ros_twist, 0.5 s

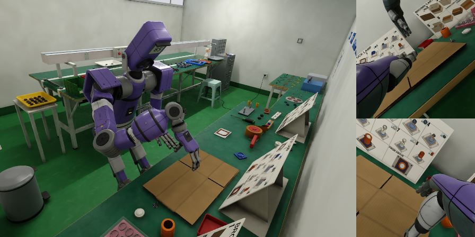R 557 -114 972, -16 4 -99, 99 1 -16, 96, tips 15 -12 123, 21 106 124, 4 106 125, -13 107 122. L 333 -21 859, 34 -6 -94, -92 17 -34, 30, tips 55 -103 75, 27 -143 97, 5 -153 102, -18 -145 97. Base. Camera 933 -704 1522, -53 71 -46, 77 63 8

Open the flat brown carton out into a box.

right_twist: {linear: {x: 0.004, y: -0.003, z: 0.009}, angular: {x: -0.08, y: 0.00, z: -0.03}}
right_gripper: {position: 0.096}
right_thumb: {thumb_x: 0.000, thumb_y: 0.000, thumb_z: 0.000}
right_index: {index_x: 0.000, index_y: 0.000, index_z: 0.000}
right_middle: {middle_x: 0.000, middle_y: 0.000, middle_z: 0.000}
right_ring: {ring_x: 0.000, ring_y: 0.000, ring_z: 0.000}
left_twist: {linear: {x: 0.000, y: 0.000, z: 0.000}, angular: {x: 0.00, y: 0.00, z: 0.00}}
left_gripper: {position: 0.030}
left_thumb: {thumb_x: 0.000, thumb_y: 0.000, thumb_z: 0.000}
left_index: {index_x: 0.000, index_y: 0.000, index_z: 0.000}
left_middle: {middle_x: 0.000, middle_y: 0.000, middle_z: 0.000}
left_ring: {ring_x: 0.000, ring_y: 0.000, ring_z: 0.000}
cmd_vel: {linear: {x: 0.000, y: 0.000}, angular: {z: 0.000}}
